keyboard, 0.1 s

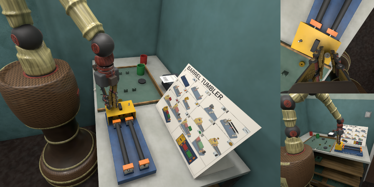R -117 479 516, 3 100 -3, -67 0 -74, 17. Base. Camera 604, 3 62 78, 100 -4 0

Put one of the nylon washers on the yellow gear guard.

> f5 x4
